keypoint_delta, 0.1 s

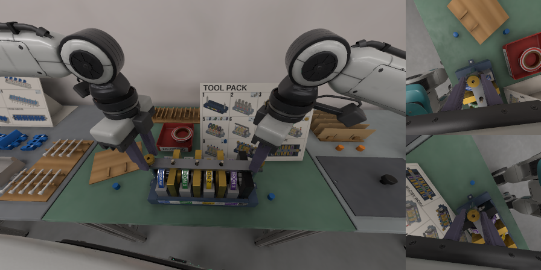R 154 320 209, 0 100 0, -65 0 -76, 40. L -153 321 217, 0 100 0, 22 0 97, 40. Base. Head 10 46. Camera 479, 0 72 70, 100 0 0

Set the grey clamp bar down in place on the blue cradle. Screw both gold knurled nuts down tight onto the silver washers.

R500500500474500470526500530 L500500500491500461509500539 B500500500 E500500
